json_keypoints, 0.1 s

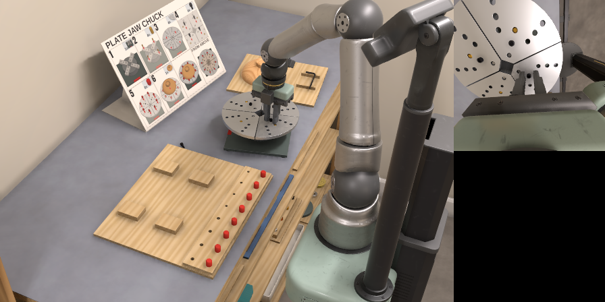R 355 -270 99, 0 -1 -100, -99 10 0, 16. Base. Camera -130 1112 1205, 32 -70 -65, -91 -42 0
{"arm": {"points": [355.1, -269.4, 219.1, 372.9, -271.8, 99.1, 336.6, -268.1, 99.2]}, "base": [0.0, 0.0, 0.000]}

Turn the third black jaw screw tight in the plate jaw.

{"arm": {"points": [355.1, -269.6, 219.2, 372.1, -264.0, 99.1, 337.9, -276.6, 99.2]}}
